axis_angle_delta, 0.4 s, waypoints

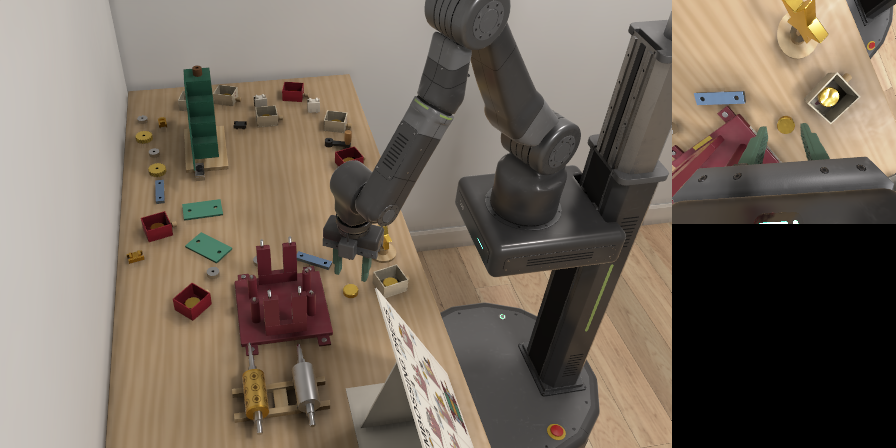R 467 107 57, 0 -1 -100, -87 50 0, 46. Base. Camera 702 1091 1097, -15 -73 -67, -98 18 2

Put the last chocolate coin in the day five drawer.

position: 0.3 1.1 -0.7; rotation: 0.98 -0.19 0.05 0.4
base: 0.0 0.0 0.0
